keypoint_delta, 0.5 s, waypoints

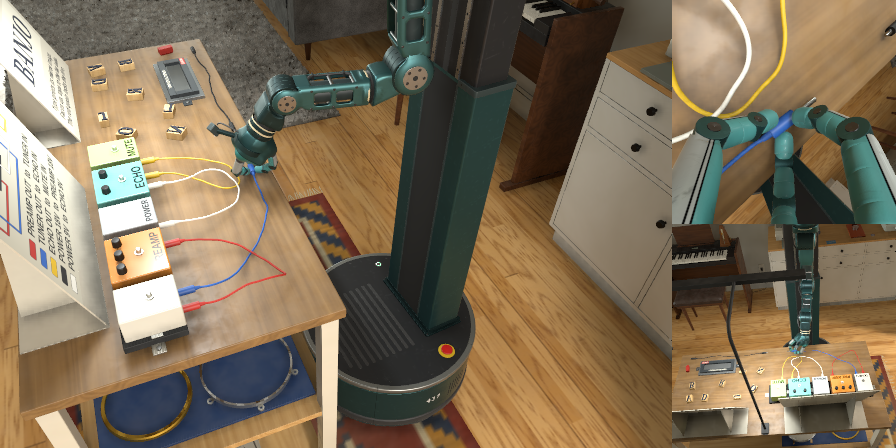R -189 830 1097, -18 88 44, 67 -22 71, 16, tips 0 -15 152, 15 9 153, -14 8 152. Base. Camera 1668, 1 68 74, 100 -1 0

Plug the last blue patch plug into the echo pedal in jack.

R501508502507499504501500497t500526483i465480470m533481472 B500500500
